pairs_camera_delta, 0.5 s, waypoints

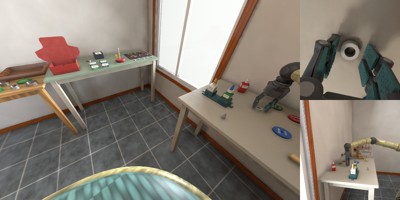R 710 35 649, 1 77 64, 74 43 -52, 46. Base. Camera 1329, 0 -77 -64

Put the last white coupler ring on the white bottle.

position x=+0 y=+12 z=+10 rotation rx=+0.1 ry=+0.0 rz=+0.0 | base forward=+0 left=+0 turn_left=+0.0
